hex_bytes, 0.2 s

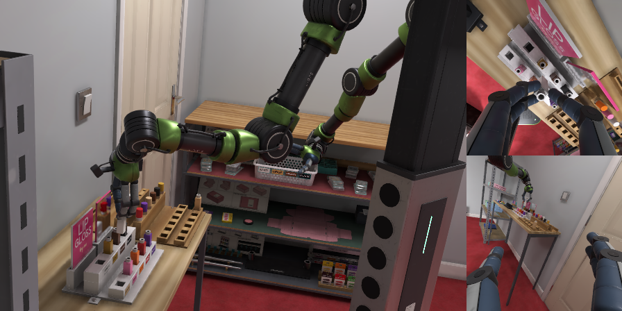R 270 592 1849, -77 -1 -63, -57 -43 70, 126, tips 0 -75 146, 12 74 147, -12 74 147. L -219 543 1160, -4 100 1, -56 -3 83, 11, tips 0 14 145, 12 -14 146, -12 -13 146. Base. Camera 705, 3 31 95, 100 -10 0

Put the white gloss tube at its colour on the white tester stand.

8008008008008008000008008008008008008008008008009C76F18627E3801801FFF800800800800800800800800800800800800
